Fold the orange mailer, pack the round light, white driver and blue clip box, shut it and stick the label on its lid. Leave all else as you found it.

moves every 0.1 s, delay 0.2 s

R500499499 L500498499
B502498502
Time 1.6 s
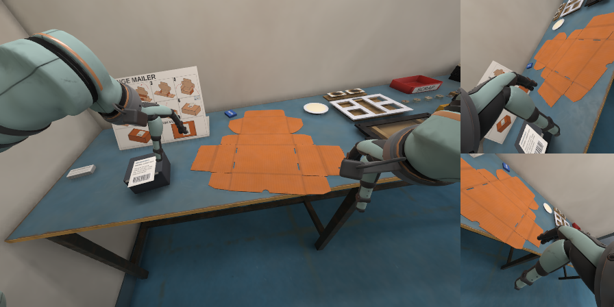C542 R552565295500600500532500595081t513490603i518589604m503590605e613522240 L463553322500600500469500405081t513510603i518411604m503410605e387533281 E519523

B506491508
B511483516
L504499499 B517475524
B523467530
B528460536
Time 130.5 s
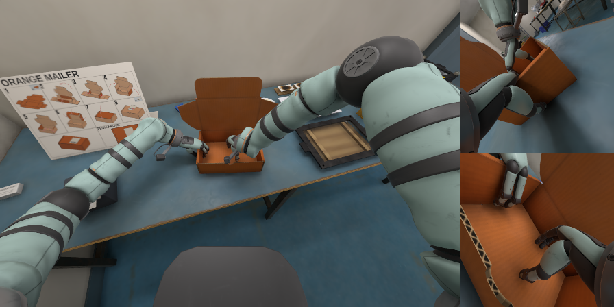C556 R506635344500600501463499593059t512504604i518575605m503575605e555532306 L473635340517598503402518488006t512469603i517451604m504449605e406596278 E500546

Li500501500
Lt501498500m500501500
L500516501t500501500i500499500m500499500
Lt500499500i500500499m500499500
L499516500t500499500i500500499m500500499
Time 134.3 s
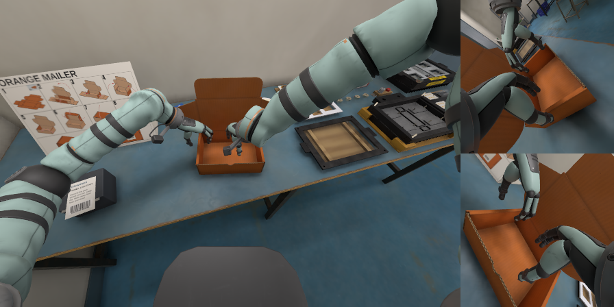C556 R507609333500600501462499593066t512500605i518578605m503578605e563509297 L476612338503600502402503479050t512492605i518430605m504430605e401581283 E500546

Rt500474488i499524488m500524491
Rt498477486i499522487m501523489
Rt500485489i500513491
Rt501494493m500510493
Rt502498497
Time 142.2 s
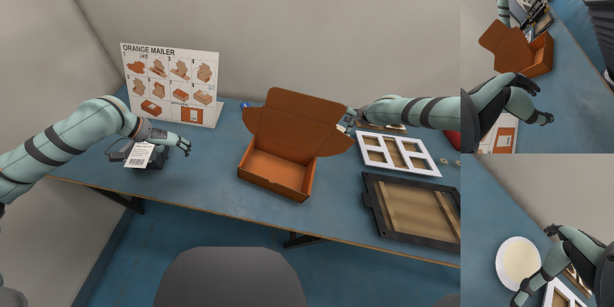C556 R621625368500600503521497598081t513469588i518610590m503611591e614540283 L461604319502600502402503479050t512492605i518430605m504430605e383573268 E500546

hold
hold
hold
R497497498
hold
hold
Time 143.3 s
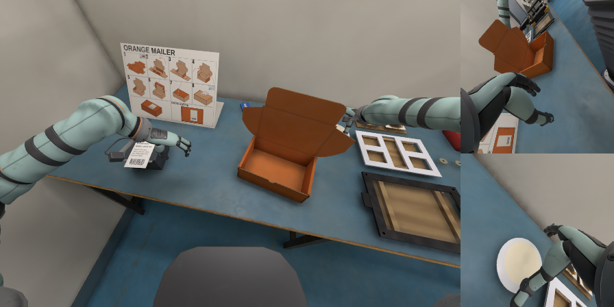C556 R620630369501600503521497598081t513469588i518610590m503611591e613546285 L461604319503600502402503479050t512492605i518430605m504430605e383573268 E500546

R499508498
hold
Rt501500501
Rt500503503i500497502m500497502
Rt500505505i500494504m500495504
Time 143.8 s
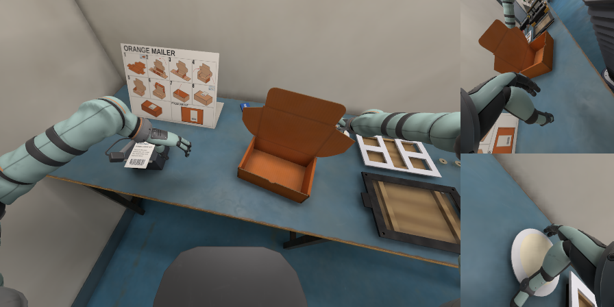C556 R620638370500600503521497598081t513469588i518610590m503611591e611551287 L461605320503600503402503479050t512492605i518430605m504430605e383573268 E500546

Rt500503503i500495504
Rt500499500i500496504m500496504
Rt500499499i500497503m500496504
Rt500502501i500500499m500500499
Rt500505503i500499500m500500499
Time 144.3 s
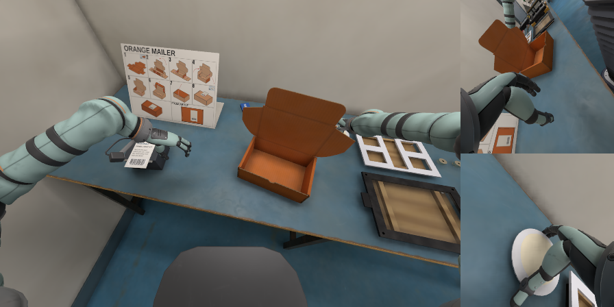C556 R620638370500600503521497598081t512469590i518604595m503605595e611551287 L461605320503600502402503479050t512492605i518430605m504430605e383573268 E500546

hold
Rt500505504i500498502m500499501
Ri500498501
Rt500504503i500498501m500498501
Rt500504503i500497501m500498501
hold
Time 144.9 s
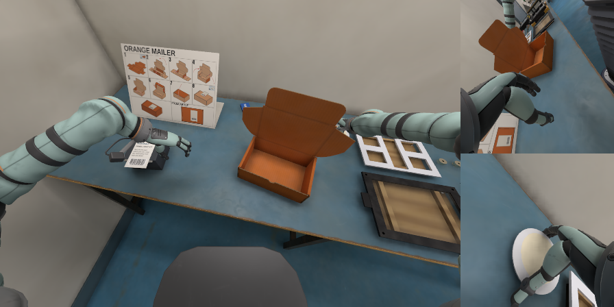C556 R620638370500600503522497598081t513474594i518602596m503603596e611551287 L461605320503600502402503479050t512492605i518430605m504430605e383573268 E500546

R500498499
R500497499t500504502i500498502m500499501
Rm500499501
Ri500497502
Rm500498501
R499498498i499496502
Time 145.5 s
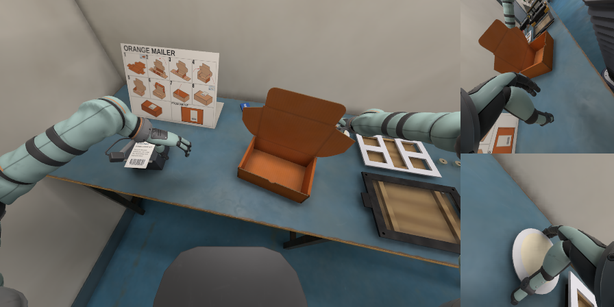C556 R620638370500600503521497598081t513475594i518602596m503602597e611551286 L461605319503600502402503479050t512492605i518430605m504430605e383573268 E500546

hold
Rt500504502i499496502
R499498496500499500500
R497499481500493500500t500506504i500494503m500498501e513495488
R496499465501487499500e524490477
R496499456501486500500e528491470
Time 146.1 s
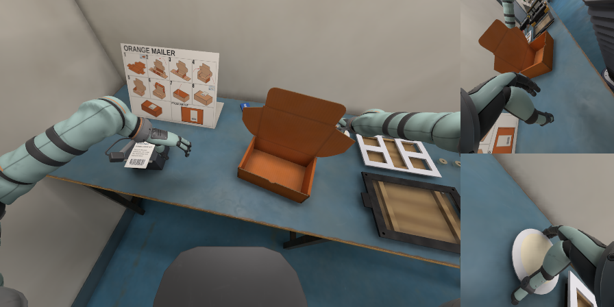C556 R620638366500600503517497598081t513475595i518601597m503601598e614549284 L461605319503600502402503479050t512492605i518430605m504430605e383573268 E500546

R496499454500488501500i499494503m500497501
R495500455499491501500t500505503i499494503m500496502
R493500456500493500500t500503501i499496502m500497501
R490500457500496500500t500502501m501498501
R488500458t500501500i500498501m501499500
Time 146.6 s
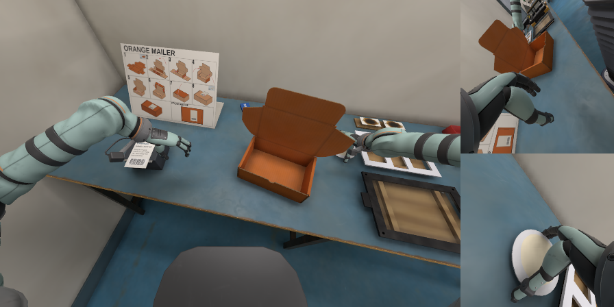C556 R617638344500600504497496600081t513477596i518600598m503600599e628546265 L461604320503600502402503479050t512492605i518430605m504430605e383573268 E500546

R485500459t500499500
R482500460t500499499i500498501m500499500
R480500461i500498501
R480499465m500500501
R487499478t500499500i500499501
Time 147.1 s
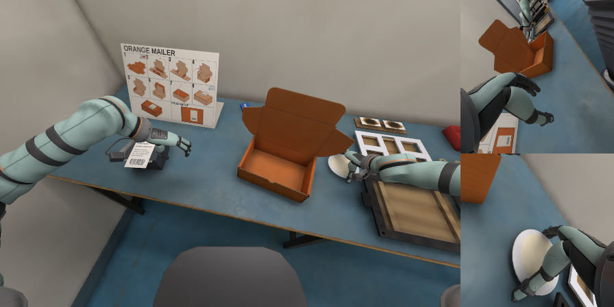C556 R609638323500600503496497600081t513477596i518601597m503600598e635545249 L461604320503600502402503479050t512492605i518430605m504430605e383573268 E500546

hold
Rm500499500
hold
hold
R499499500
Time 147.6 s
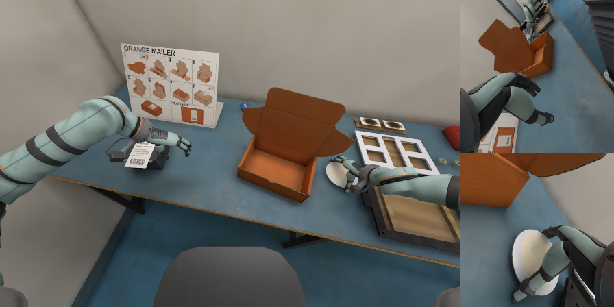C556 R606638317500600503496497600081t513476596i518601597m503601599e635544246 L461605320503600502402503479050t512492605i518430605m504430605e383573268 E500546

R499499502500499500500 B499502497
R499499504 B499504495
R499499505501498500500 B499505493
R498499507 B498506491
R498499509500498500500 B497507489
R498499511500497500500 B497508487
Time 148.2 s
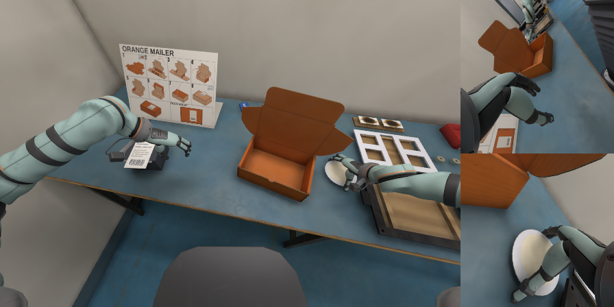C556 R605638320499600504494496600081t513476596i518601597m503601599e635545247 L461605320503600502402503479050t512492605i518430605m504430605e383573269 E500546

R497499513501497500500i500498500 B497509486
R497499514500497499500 B497510484
R496499515500497500500 B497511483
R496499516501496500500 B496512481
R496499518501496500500t500501500i500498501 B496513480
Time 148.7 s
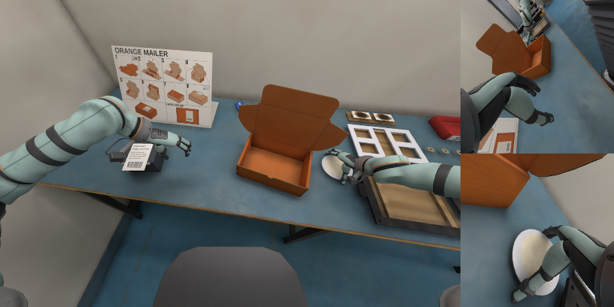C556 R604638327500600503488497599081t513476596i518601597m503601599e633547253 L461604320502600502402503479050t512492605i518430605m504430605e383573269 E500546

R495498518501496500500t500502500i499497502e492500520 B496514479
R494499519500495500500m500499500e491499520 B495514478
R494499520500495500500e490500521 B495514478
R494499520501496500500t500499500e489499521 B496515477
R493499520501496500500i500498501 B495516477
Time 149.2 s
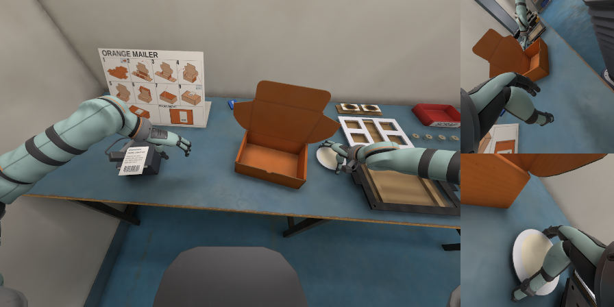C556 R602638337499600503480497598081t513478596i518601597m503601599e629547262 L461605320503600502402503479050t512492605i518430605m504430605e383573269 E500546

R492499521500495500500 B495515477
R492499520500495500500 B495515476
R492500519501496500500 B495515476
R492500518501496500500 B495515477
R492499518501495500500i500498501 B496515478
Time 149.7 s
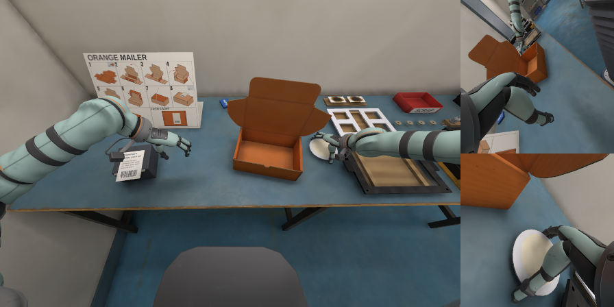C556 R598638349498600503471497596081t513476596i518601597m503601598e620543276 L461604320502600502402503479050t512492605i518430605m504430605e383573269 E500546

R493499519501496499500t501499499 B496514479
R493499518500496499500 B496513479
R493499516500496500500i500499501 B496513480
R493498514501497500500t499501500i500498501 B496512482
R492498512501497500500t499503502i500497502 B496511483
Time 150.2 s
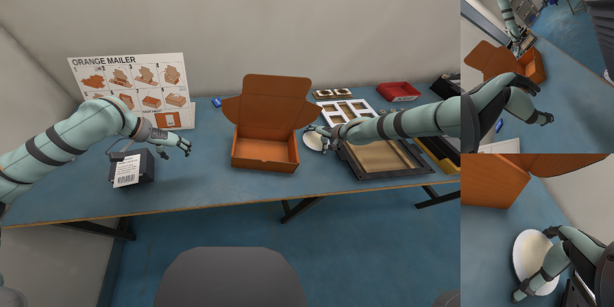C556 R594638359499600503463497593081t513475595i518601597m503601598e603537292 L461605319503600502402503479050t512492605i518430605m504430605e383573269 E500546

R493499511500497500500 B497510484
R494499510500497500500i500498501 B497509486
R495499509t501500500 B498508488
R496499507501498500500 B498507490
R497499506 B498505492
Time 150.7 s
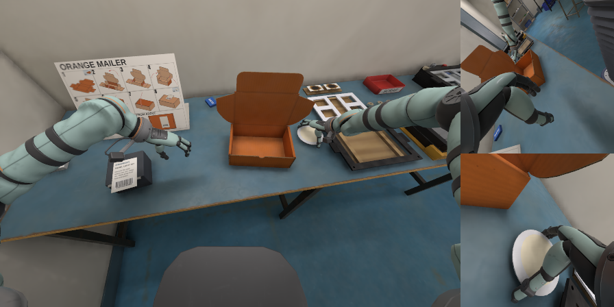C556 R590638366499600503458497591081t512477596i518601598m503600598e597541296 L461604319503600502402503479050t512492605i518430605m504430605e383573268 E500546

R497499504500499500500i500499500 B498504494
R498499502 B499503495
Rt499500500
hold
hold
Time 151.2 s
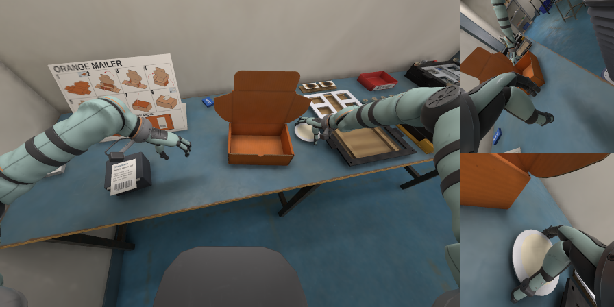C556 R588638369499600503456497590081t513476596i518601597m503601598e595542298 L461604319503600503402503479050t512492605i518430605m504430605e383573268 E500546

Rm501500500
Ri500498501
hold
hold
R500499478m500499501e521494488
R500499458e542490474
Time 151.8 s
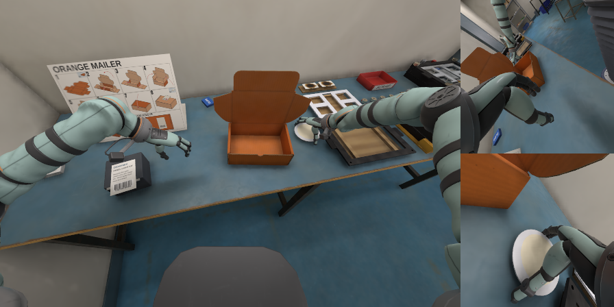C556 R588638369499600503456497590081t513476595i518600597m504601598e595542297 L461604319503600502402503479050t512492605i518430605m504430605e383573268 E500546

R499499451t501500500
R499499451i499498501
R497499452500499501500
R495500453i499499501
R493499453500498501500i500499501
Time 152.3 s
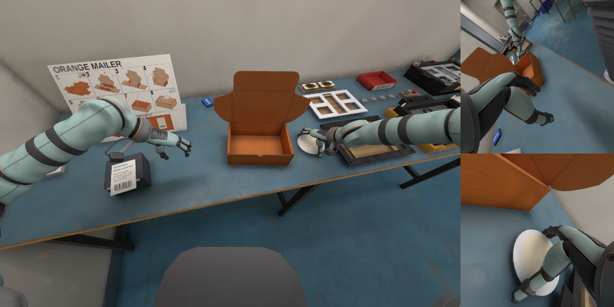C556 R587638348499600503456497590081t513476595i518600597m504601599e619541278 L461604320503600502402503479050t512492605i518430605m504430605e383573268 E500546

R491499454500497501500m499500500
R490499459500494500500
R490499466500490500500
R490499474499486501500
R491500479499484501500m501500500
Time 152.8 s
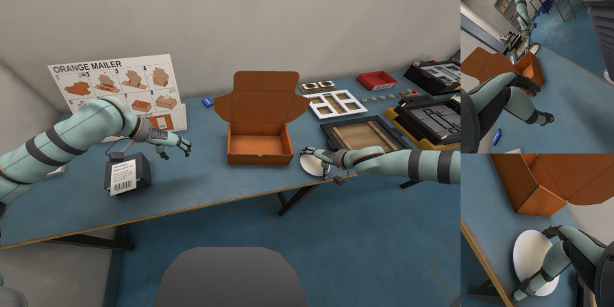C556 R583638323499600504447496585081t513476595i518601597m503601599e630544262 L461605320503600502402503479050t512492605i518430605m504430605e383573268 E500546

R492499482500489500500
R493499483500495500500i500499500
R496499490i500499500m499500500
R498499496t500499500i500501500
Rt500498499i500502499m499501499
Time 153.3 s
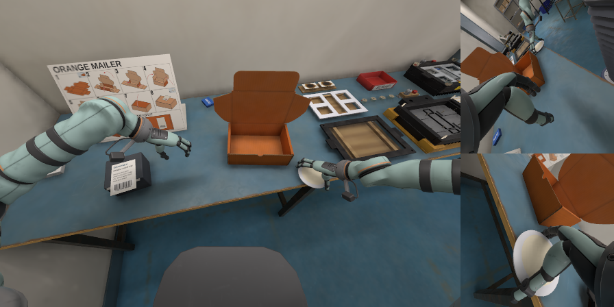C556 R579638315498600503434497575081t513476595i518600597m504601599e631542260 L461605320503600502402503479050t512492605i518430605m504430605e383573268 E500546

Rt500497498i500502498m500503498
Rt500497497i500503497m500503497
Rt500496496i500507495m500507494
Ri500506496
Rm501504497
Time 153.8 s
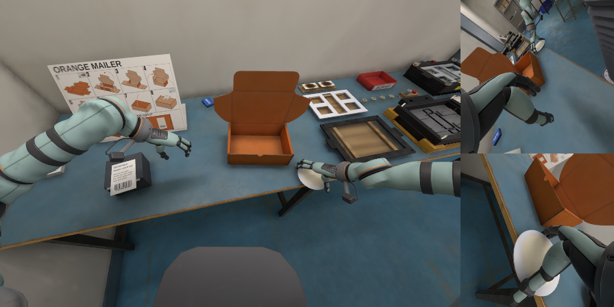C556 R579638314498600503434497575081t513473593i518603595m503604597e631542260 L461605320503600502402503479050t512492605i518430605m504430605e383573268 E500546

Ri500501499
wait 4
R500499498
hold
R500499499
hold
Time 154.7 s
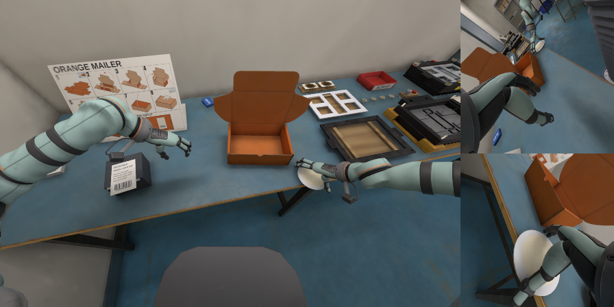C556 R579638314498600503434496575081t513470591i518608591m503609593e631542260 L461605320503600502402503479050t512492605i518430605m504430605e383573268 E500546

R500499499
R500498499501500501500i500499500m500499500
R503495501505500505500
R506491503509500509500t500503502i500497502m500497502
R506491501512500510500t500508506i500492506m500492506
R503493498512500510500t500512508i500490508m500489508
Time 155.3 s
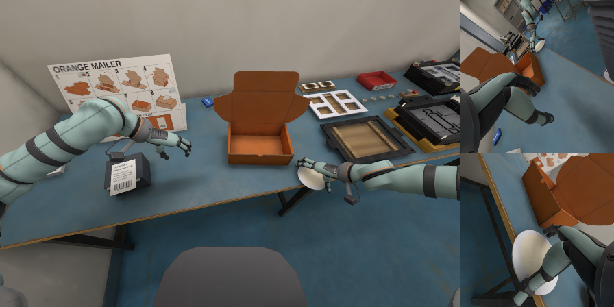C556 R580636315491599510435487575081t513471591i518607592m503608593e633545254 L461605320503600502402503479050t512492605i518430605m504430605e383573268 E500546

R503494496510500509500t500509507i500489508m500489508
R504496496508500507500t500496498i500489507m500489507
R504498496507500505500t500491494i500487506m500488505
R503498495506500504500t500491493i500487504m500488503
R503498495505500505500i500489502m500489501
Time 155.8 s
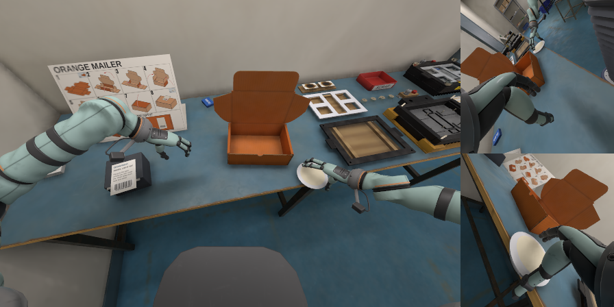C556 R581634315477594526438465570081t513475595i518591603m504592604e637557238 L461605320503600502402503479050t512492605i518430605m504430605e383574268 E500546

R504498495505500505500i500492501m500489500
R504497495505500504500t500499499i500490500m500487500
R503497494506500504500t500499498i500487500m500487500
R503498495506500505500i500493500m500493500
R503498495505501505500t500505503i500498500m499500500
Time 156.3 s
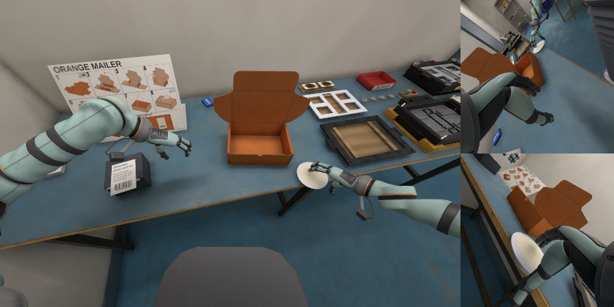C556 R583633313469588535441453566081t513470590i518574605m504573605e637562230 L461605320503600502402503479050t512492605i518430605m504430605e383573268 E500546

R503497495505500504500t500502502i500497500m500498500
R503497495505500504500t500507506i500496500m500496500
R503499496505500504500t500508507
R502501496504500503500
R501500497503500503500e497511493
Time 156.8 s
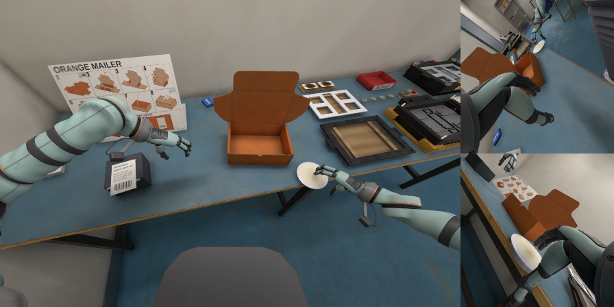C556 R585633311462582543446442561079t513476595i518568605m503568605e636567224 L461605320503600502402503479050t512492605i518430605m504430605e383574269 E500546

R501501498503500503500t500504501
R501501498503500502500t500507503
R501501497503500502500t500512505
R501501497503500503500
R501501498502500503500t500511503
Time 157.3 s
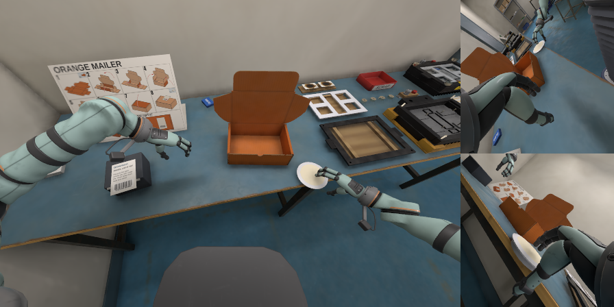C556 R586634310458577548449436558068t513486602i518567605m503567605e635572221 L461605320503600502402503479050t512492605i518430605m504430605e383574269 E500546

R501501498503500502500t500509501
R500501497503500502500
R501501497503500502500t500509500
R501500498503500502500t500512500
R499500500502500502500t500507500i500499500
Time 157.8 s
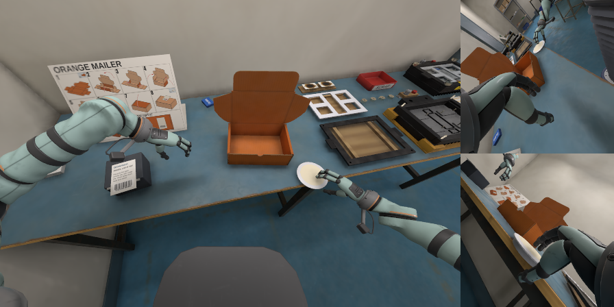C556 R587635309454572552452431554054t513500604i518567605m503567605e633576219 L461605320503600502402503479050t512492605i518430605m504430605e383574269 E500546

R497500502t500507501i500494500m500497500
R496500503t500502500i500499500m500500501
R496500503t500503500i500499500m500499500
R496501503t500510499i500496500m500498500
R496500504t500502500i500501500m500500499
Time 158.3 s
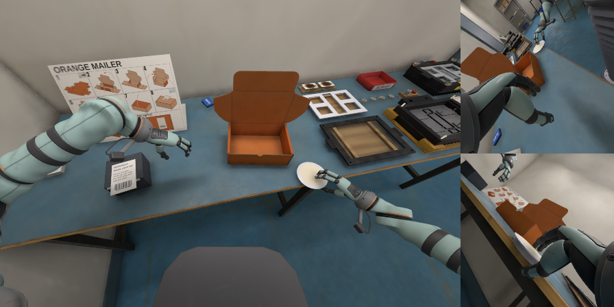C556 R585636310453571553453429553043t513509605i518565605m503566606e632579220 L461605320503600502402503479050t512492605i518430605m504430605e383574269 E500546

R498497502t500502500i500499500m500499500
R500493499t500501500i500499500m500499500
R501488498i500498500m500500501
R500486498t500508499i500495499m500498500
R499485498t501512498i500493499m500497499
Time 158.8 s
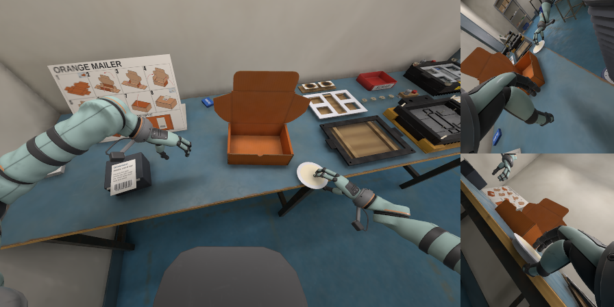C556 R585634311453571553453429553037t513514605i518562605m504564605e633578220 L461605320503600502402503479050t512492605i518430605m504430605e383574268 E500546

R499483499t501518496i500490498m500495498
R498483501i500492498
R497483503t501513497i499491498m500493499
R496485504i499491498
R495486504i499490498m500495500
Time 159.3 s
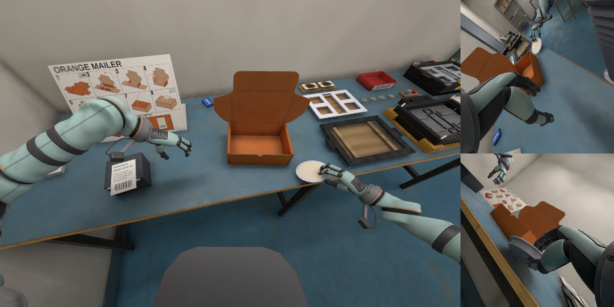C556 R584626312453571553453429553015t513529602i518554604m504559604e634572219 L461605320503600502402503479050t512492605i518430605m504430605e383574269 E500546

R496489503t501509497i500489497m500496500
R497493501t501511497i500488497m500495500
R499490500500500500500
R500482499499500499500t502513496m500496499
R500478498498500498500t502514495i499488495m500495498
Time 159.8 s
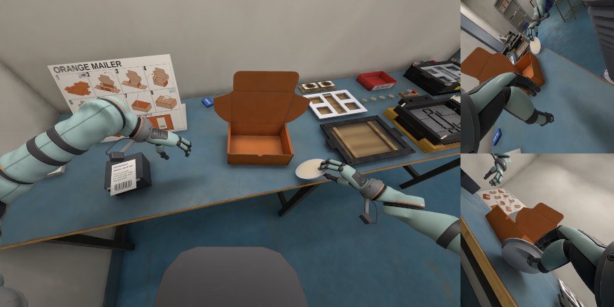C556 R582621314453571553453430553012t513529603i518552605m503554605e635570220 L461605320503600502402503479050t512492605i518430605m504430605e383574268 E500546

R500478498497500498500
R500484498
R500493498500500499500
hold
hold
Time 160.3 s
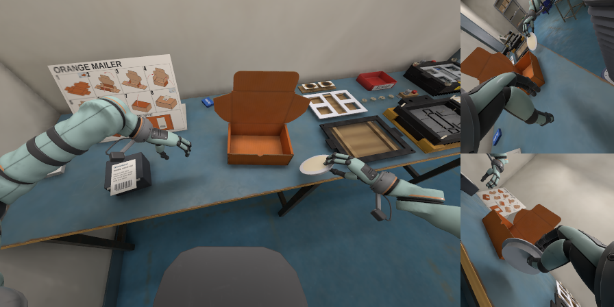C556 R583613313456574550451433556011t513529603i517552605m503553604e637561220 L461605320503600502402503479050t512492605i518430605m504430605e383574269 E500546

R493480506504496505500
R485463513508492509500
R479462516508491508500
R474468518506490506500
R467477521502489501500
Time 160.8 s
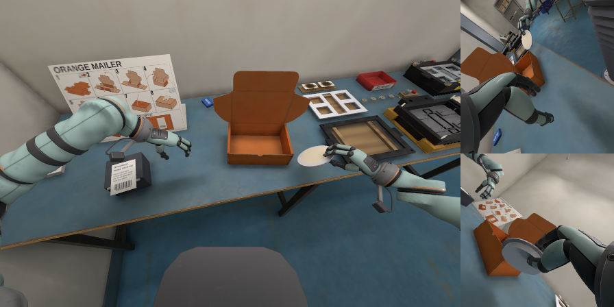C556 R577601318445565551453424545011t513529603i517552605m503553604e637560225 L461605320502600502402503479050t512492605i518430605m504430605e383574269 E500546

R462485523499488497500
R460489525498488495500
R458490525497488495500
R457492525497487495500
R458494526497487494500
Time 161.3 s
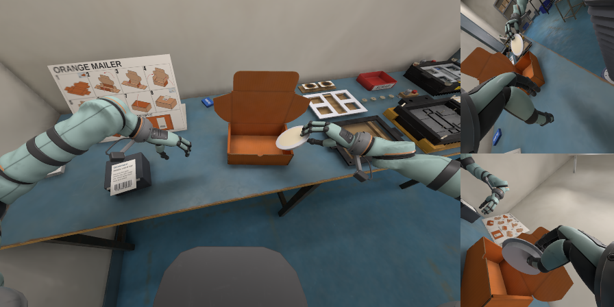C556 R556593331437568537441427534011t513529603i517552605m503553604e634559249 L461605320502600502402503479050t512492605i518430605m504430605e383573268 E500546

R459499526498487494500
R459504526498487494500
R458507526498487493500
R461507524498488493500
R476504515499493496500
